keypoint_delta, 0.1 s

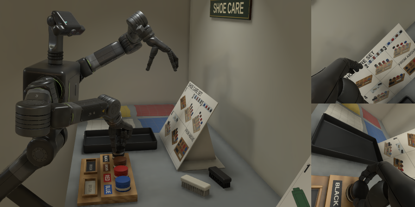R -147 529 1338, 0 100 0, 34 0 94, 42, tips 15 17 125, 24 73 125, 5 74 125, -10 43 56, -22 42 51. L 26 249 1541, 0 100 0, -100 0 2, 96, tips 15 12 123, 21 -106 124, 4 -106 125, -13 -107 122, -28 -104 102. Base. Camera 602, 0 25 97, 100 0 0

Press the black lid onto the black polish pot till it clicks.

R500506500506500515496500487t503537488i498481495m500480493r500500500l500500500 L500500500500500500500500500 B500500500
